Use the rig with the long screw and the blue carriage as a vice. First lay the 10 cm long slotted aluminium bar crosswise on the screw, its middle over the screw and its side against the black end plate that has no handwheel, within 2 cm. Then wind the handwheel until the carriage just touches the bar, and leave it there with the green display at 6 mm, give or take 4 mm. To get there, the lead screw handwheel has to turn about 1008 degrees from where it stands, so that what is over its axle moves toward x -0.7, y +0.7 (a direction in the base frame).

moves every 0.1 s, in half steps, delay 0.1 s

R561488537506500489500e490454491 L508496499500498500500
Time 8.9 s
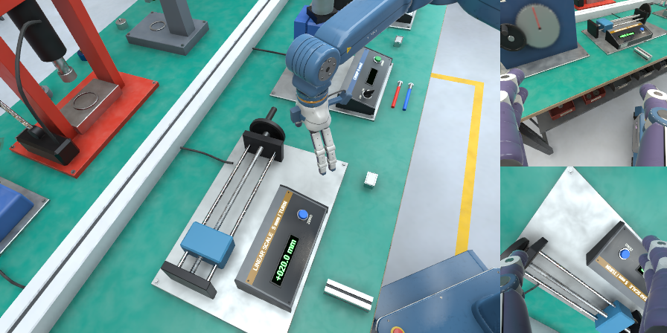C553 R522648371507600503533500406126t500425646i512574647m488574647e590576414 L540624165443539572581508559126t500575645i512426647m488426647e627550166

Re488444492 L510496488
R548492525502496495500
R535492519498488501500
R542504503494482496500
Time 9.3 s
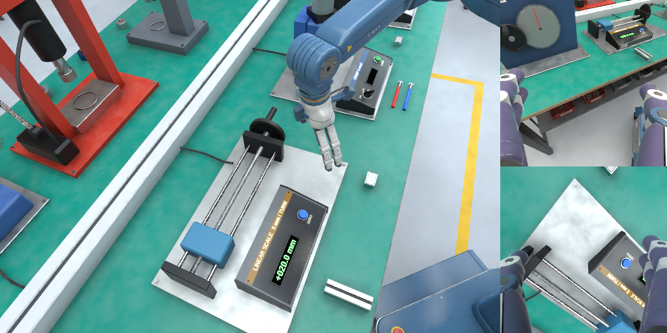C553 R524646373511599506537502407126t500425646i512574647m488574647e590573414 L541624163442540571580508560126t500575645i512426647m488426647e627551165

R540510504497472499500
R514488503497464508500
R505476502495456508500
R510478498494450507500
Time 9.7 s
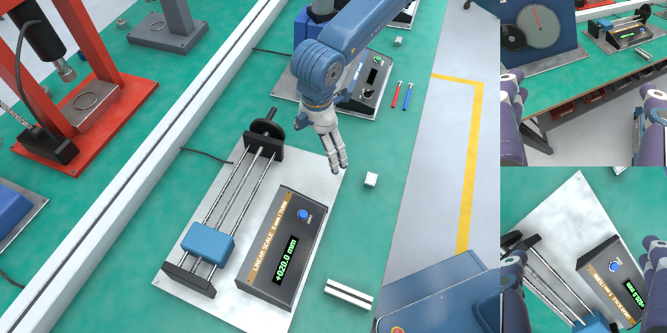C553 R523646370507600506556501417126t500425646i512574647m488574647e588566412 L540624164442540571580508560126t500575645i512426647m488426647e627551165

R506478493493442509500
R505478490493436509500
R507476495495430510500
R514482491494424513500
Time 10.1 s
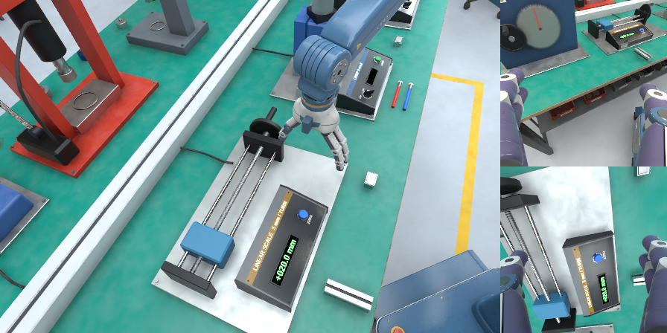C553 R519642364497600503590504457126t500425646i512574647m488574647e587560411 L540624164442540571580508560126t500575645i512426647m488426647e627551165

R515490477494420511500
R516496468496414512500
R514498458501410513500
R515500449501408513500
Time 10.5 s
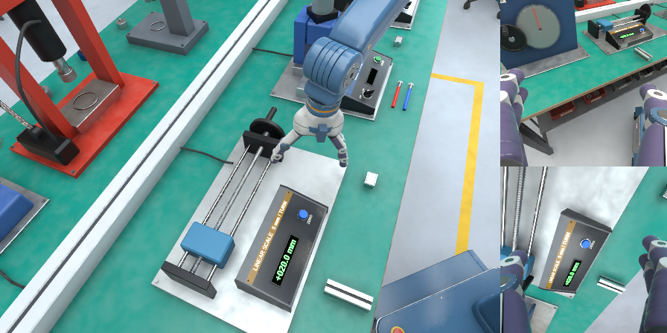C553 R517642354488599496598513518126t500425646i512574647m488574647e585553408 L540624164442540571580508560126t500575645i512426647m488426647e627551165

R517504444502406512500
R518510442502406512500
R522514440502406512500
R526518439503406514500
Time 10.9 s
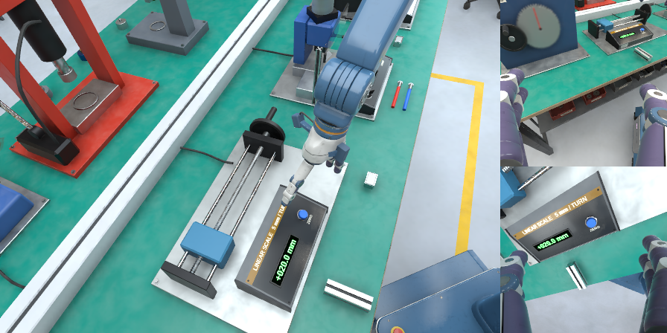C553 R518644339484598489562519576126t500425646i512574647m488574647e577535393 L540624164442540571580508560126t500575645i512426647m488426647e628551165

R531522437504408516500
R535526440504408516500
R538528443504410516500 L508498499
R544532447502414516500
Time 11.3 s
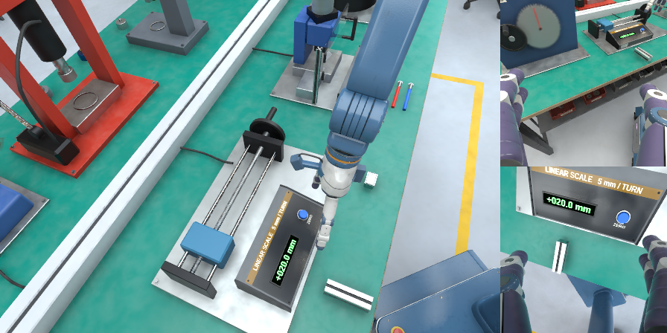C553 R521648326483597482506519598126t500425646i512574647m488574647e571528378 L540624164442540571580508560126t500575645i512426647m488426647e628551165

R551534453501422515500
R555534460499428515500
R557534465499432515500
R557532470499438515500
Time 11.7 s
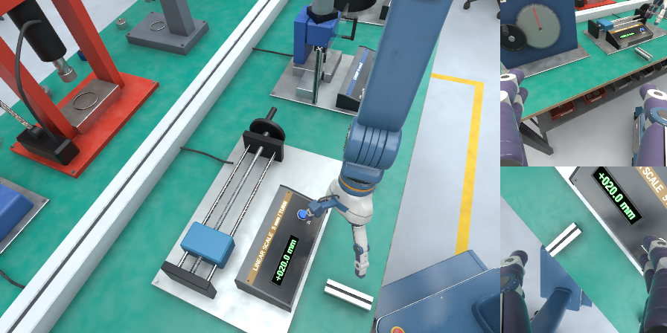C553 R528654312486595474444514582126t500425646i512574647m488574647e563524356 L540625164442540571580508560126t500575645i512426647m488426647e628551165

R556532472499446515500
R551530476498454518500
R545528478498458518500
R539524485500464517500
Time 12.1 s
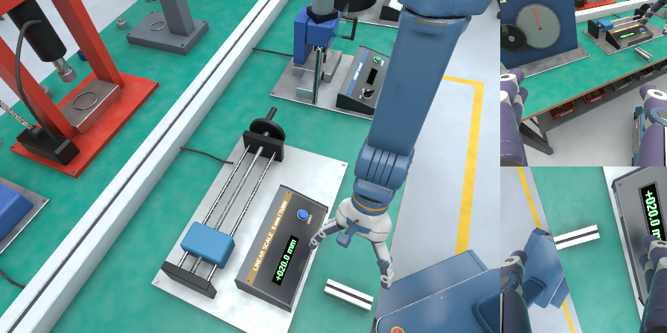C553 R533658305486594469420508559126t500425646i512574647m488574647e561525345 L540624164442540571580508560126t500575645i512426647m488426647e628551165

R534516493498472511500
R527512498497480508500
R520508503498488505500
hold
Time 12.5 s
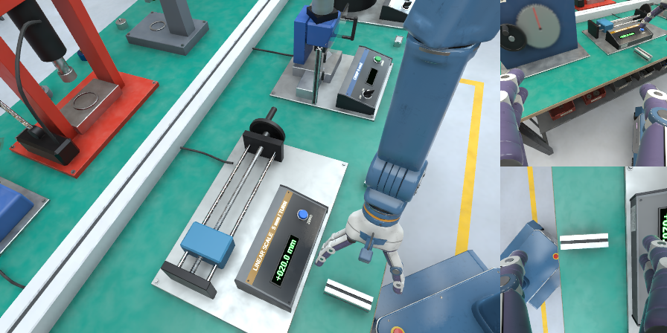C553 R536661301486593466409501542126t500425646i512574647m488574647e559527336 L540624164442540571580508560126t500575645i512426647m488426647e627551165

hold
hold
hold
hold
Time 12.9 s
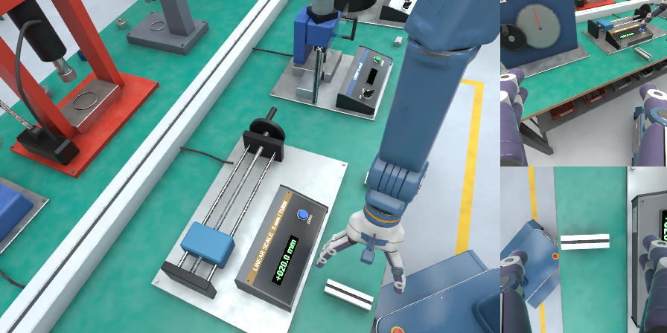C553 R537661301486593466409501542126t500425646i512574647m488574647e559527336 L540625164442540571580508560126t500575645i512426647m488426647e627551165

R515500511
hold
hold
R512504510
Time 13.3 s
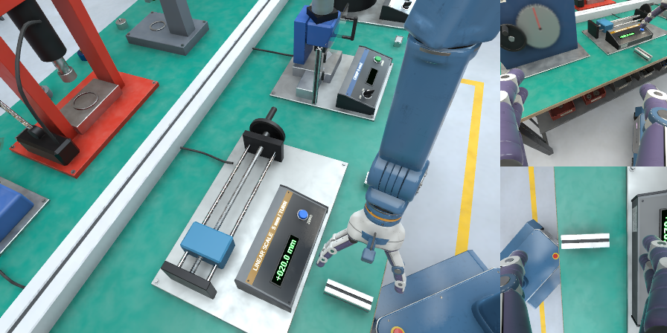C553 R537661301486593466409501542126t500425646i512574647m488574647e560527337 L540625164442540571580508560126t500575645i512426647m488426647e627551165

R512510510e487528494 L506504500e458538514
R512524510e489542494 L506518500e458554514
R512540510e488556492 L506534500e458568514
R512548510e486564490 L508542499e456574513
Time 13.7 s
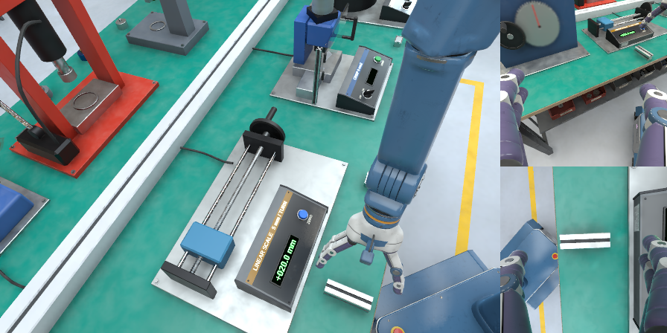C553 R537664301486593466409501542126t500425646i512574647m488574647e560529337 L540628164442540571580508560126t500575645i512426647m488426647e627553165

R514550510e483566489 L508544499e456576513
R512542508e488558492 L506536500e457572512
R512526508e493544494 L506522500e460560513
hold
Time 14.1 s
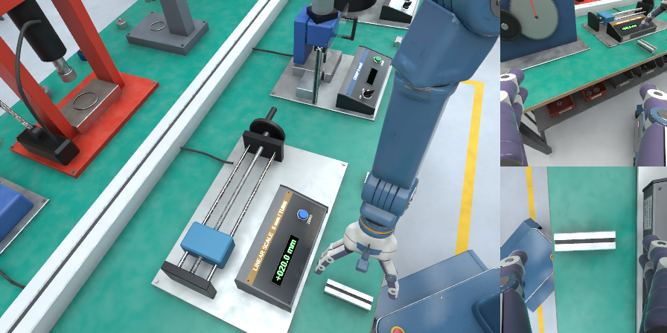C553 R537674301486593466409501542126t500425646i512574647m488574647e560539337 L540637164443540571580508560126t500575645i512426647m488426647e627564165

hold
hold
hold
hold
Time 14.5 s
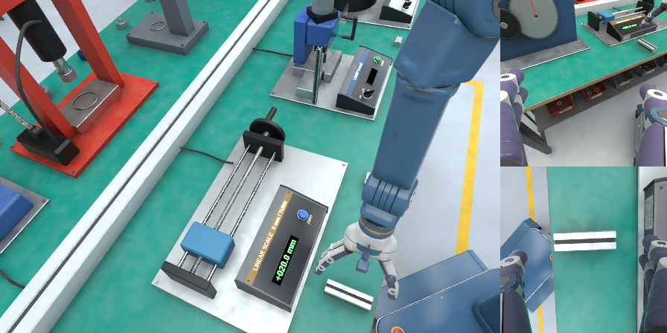C553 R537674301486593466409501542126t500425646i512574647m488574647e560539337 L540637164442540571580508560126t500575645i512426647m488426647e627564165

R510518505t500505500i500495500m500495500
R509532501499500503500
R507544497i500496500
R504550494499502503500t500504500i500496500m500496500
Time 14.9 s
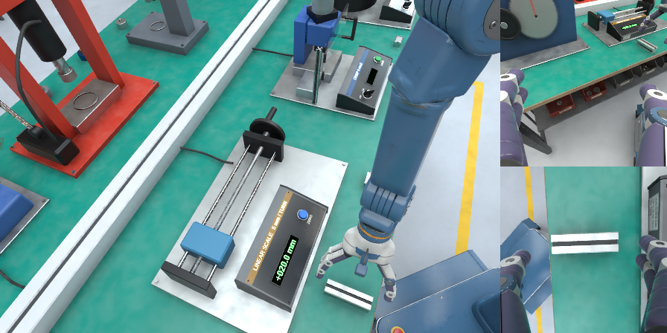C553 R537678300485593466409501542122t500430646i512569647m488569647e558542334 L540637164442540571580508560126t500575645i512426647m488426647e627564165

R505546496i500496500m500496500
R505534496499500503500t500501500i500499500m500499500
R506526498t500510503i500493502m500493502
R506518500t500502501i500498501m500498501
